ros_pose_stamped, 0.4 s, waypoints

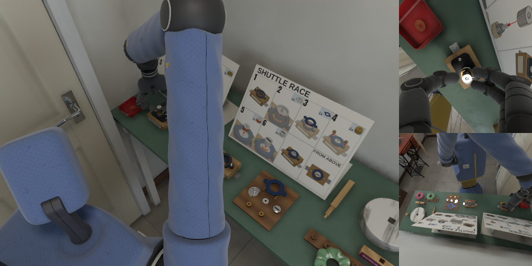R 656 223 68, 1 -1 -100, 59 -81 1, 22, tips 0 -23 159, 15 22 160, -15 22 160. Base. Camera -47 -351 930, 57 32 -76, 42 -90 -6
pose: {position: {x: 0.6557, y: 0.2225, z: 0.0677}, orientation: {x: 0.950, y: 0.311, z: 0.003, w: 0.005}}
gripper: {position: 0.0224}
thumb: {thumb_x: 0.0000, thumb_y: -0.0231, thumb_z: 0.1586}
index: {index_x: 0.0152, index_y: 0.0216, index_z: 0.1599}
middle: {middle_x: -0.0152, middle_y: 0.0219, middle_z: 0.1599}
base: {forward: 0.0000, left: 0.0000, turn_left: 0.000}

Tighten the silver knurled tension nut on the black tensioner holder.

pose: {position: {x: 0.6543, y: 0.2215, z: 0.0685}, orientation: {x: 0.757, y: 0.654, z: 0.002, w: 0.002}}
gripper: {position: 0.0225}
thumb: {thumb_x: 0.0000, thumb_y: -0.0234, thumb_z: 0.1586}
index: {index_x: 0.0152, index_y: 0.0215, index_z: 0.1600}
middle: {middle_x: -0.0152, middle_y: 0.0223, middle_z: 0.1602}
base: {forward: 0.0000, left: 0.0001, turn_left: 0.000}
